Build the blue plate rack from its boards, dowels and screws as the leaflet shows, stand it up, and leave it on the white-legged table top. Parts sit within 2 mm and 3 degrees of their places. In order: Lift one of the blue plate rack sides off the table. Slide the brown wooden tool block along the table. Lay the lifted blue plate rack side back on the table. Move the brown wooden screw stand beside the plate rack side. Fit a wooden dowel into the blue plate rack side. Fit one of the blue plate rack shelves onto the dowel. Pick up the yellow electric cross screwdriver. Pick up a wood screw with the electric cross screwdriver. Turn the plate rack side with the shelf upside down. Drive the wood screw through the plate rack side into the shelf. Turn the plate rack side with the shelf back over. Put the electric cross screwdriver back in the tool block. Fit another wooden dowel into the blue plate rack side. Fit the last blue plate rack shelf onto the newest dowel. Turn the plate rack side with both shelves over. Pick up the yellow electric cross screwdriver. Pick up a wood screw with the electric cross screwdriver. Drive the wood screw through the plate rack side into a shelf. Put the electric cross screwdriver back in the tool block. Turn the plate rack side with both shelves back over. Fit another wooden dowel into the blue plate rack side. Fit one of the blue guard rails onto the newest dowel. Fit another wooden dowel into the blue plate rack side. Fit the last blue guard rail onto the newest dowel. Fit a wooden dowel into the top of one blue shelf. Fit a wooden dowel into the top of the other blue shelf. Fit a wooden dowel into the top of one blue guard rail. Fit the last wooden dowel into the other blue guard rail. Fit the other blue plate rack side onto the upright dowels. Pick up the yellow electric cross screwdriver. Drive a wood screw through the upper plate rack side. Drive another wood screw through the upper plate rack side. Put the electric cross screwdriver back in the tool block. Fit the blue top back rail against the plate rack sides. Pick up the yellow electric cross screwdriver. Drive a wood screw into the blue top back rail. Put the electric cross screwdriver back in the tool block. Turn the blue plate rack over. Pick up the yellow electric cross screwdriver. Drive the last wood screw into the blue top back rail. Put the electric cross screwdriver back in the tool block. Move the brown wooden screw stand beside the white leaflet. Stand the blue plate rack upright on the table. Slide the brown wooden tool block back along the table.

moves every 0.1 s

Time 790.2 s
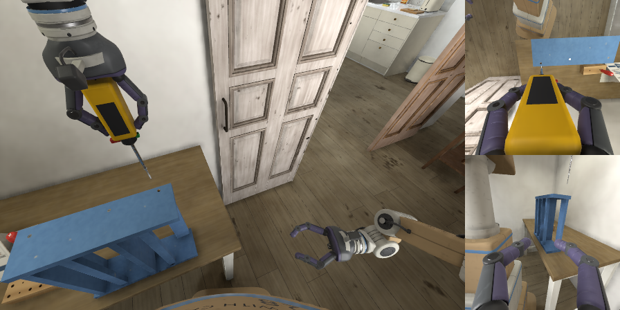C548 R547642291400499496496497600039t500473646i500528646e614590265 L450559318498600498407497462035t500525645i500474646e418482274

L498536498e486517516
L499526497e490513512
L499514497e495508507
Le499503502
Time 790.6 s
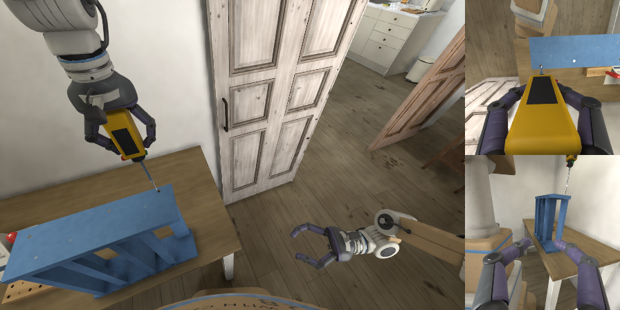C548 R547642291400499496496497600039t500473646i500528646e614590264 L450569318498600498407498463035t500525645i500474646e413487278

hold
L499498498
hold
L500500499
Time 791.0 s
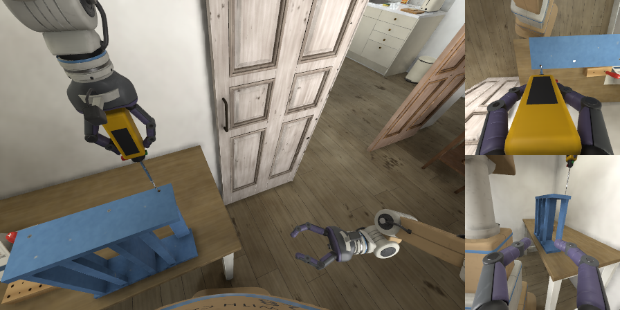C548 R547641291400499496496497600039t500473646i500528646e614590264 L450569318498600498407498463035t500525645i500474646e413487278

L501502499
L500501499501500499500
hold
hold
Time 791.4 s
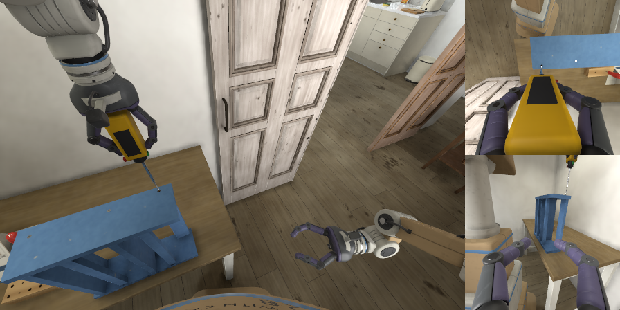C548 R547641291400499496496497600039t500473646i500528646e614590264 L450570318499600499407499463035t500525645i500474646e412488279

hold
L499501498
L499504498500500501500
L499505498
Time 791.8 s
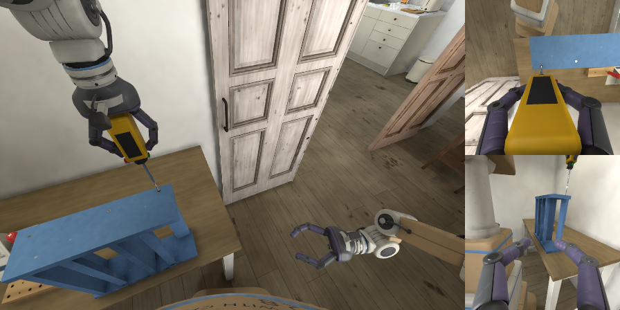C548 R547641291400499496496497600039t500473646i500528646e614590264 L450572318498600499407498463035t500525645i500474646e412488279

L499505498
L499506499
L499507498
L499506498
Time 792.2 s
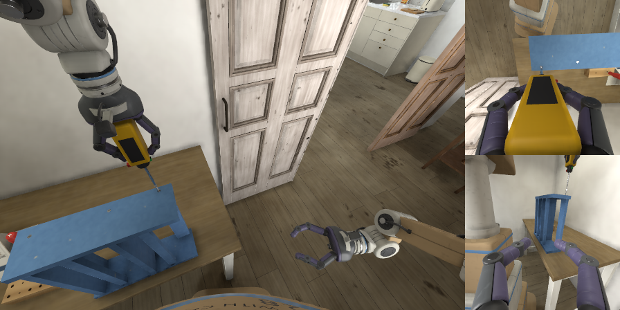C548 R547641291400499496496497600039t500473646i500528646e614590264 L450575318498600499407498463035t500525645i500474646e412490281

L499505498
L499504499
L499503498
L499505498
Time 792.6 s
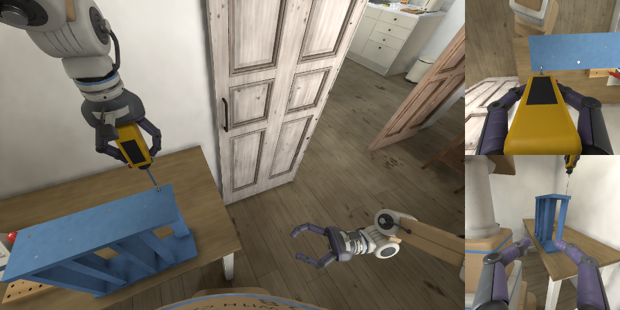C548 R547642291400499496496497600039t500473646i500528646e614590265 L450576319498600500407498462035t500525645i500474646e412491282

L499506499
L498506499
hold
hold
